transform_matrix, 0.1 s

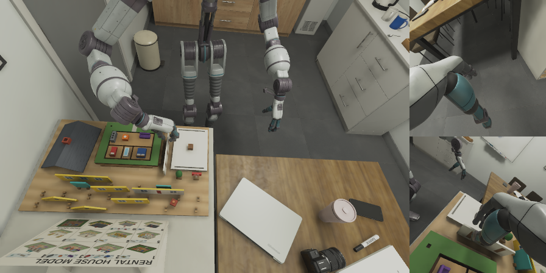R 468 -280 845, 2 8 -100, 22 97 8, 17, tips 21 39 153, 34 77 154, 9 76 154. L 304 390 621, -14 -9 -99, -99 -3 15, 119, tips 22 14 152, 30 -130 154, 6 -130 154. Base. Camera 964 -267 1661, -49 17 -85, 20 98 8
right matrix: -0.976 0.215 0.016 0.468 0.216 0.973 0.082 -0.280 0.002 0.084 -0.996 0.845; gripper: 0.017; thumb: 0.021 0.039 0.153; index: 0.034 0.077 0.154; middle: 0.009 0.076 0.154
left matrix: 0.043 -0.989 -0.143 0.304 -0.995 -0.030 -0.090 0.390 0.085 0.146 -0.986 0.621; gripper: 0.119; thumb: 0.022 0.014 0.152; index: 0.030 -0.130 0.154; middle: 0.006 -0.130 0.154
base: 0.000 0.000 0.000

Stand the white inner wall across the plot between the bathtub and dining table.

right matrix: -0.976 0.216 0.017 0.469 0.216 0.973 0.082 -0.280 0.001 0.084 -0.996 0.834; gripper: 0.016; thumb: 0.021 0.040 0.154; index: 0.034 0.076 0.155; middle: 0.009 0.075 0.154
